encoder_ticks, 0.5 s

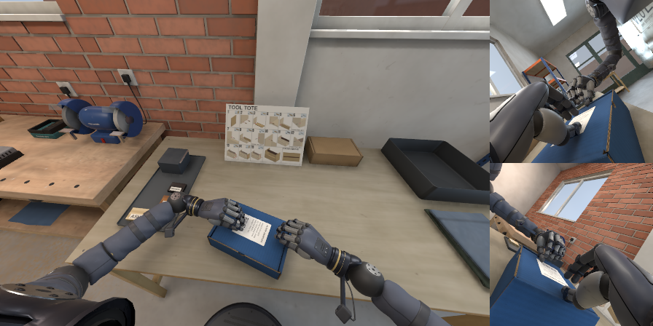R joints -2 53 -40 122 -31 19 66, 361 -52 95, 32 73 -61, 24 56 79, 11, tips 15 34 124, 21 60 125, 4 60 125, -13 60 121, -27 63 109. L joints 8 42 -27 102 -49 66 88, 370 90 94, -5 -79 -61, 4 61 -79, 10, tips 15 -35 124, 21 -60 126, 4 -61 126, -13 -60 122, -27 -63 109. Torso joints 719. Base. Head 11 43. Camera 129 17 616, 72 14 -68, 20 -98 0
2031,2649,1593,3430,1696,2265,2800,11,15,34,124,21,60,125,4,60,125,-13,60,121,-27,63,109,2134,2530,1741,3210,1490,2795,3053,10,15,-35,124,21,-60,126,4,-61,126,-13,-60,122,-27,-63,109,719,0,0,2048,2178,2538

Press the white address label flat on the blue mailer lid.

2029,2648,1591,3423,1695,2267,2798,36,15,9,126,21,60,125,4,61,125,-13,61,122,-27,63,109,2205,2481,1679,3230,1433,2722,3129,19,14,-28,126,21,-60,126,4,-61,126,-13,-60,122,-28,-63,109,718,0,0,2048,2178,2538
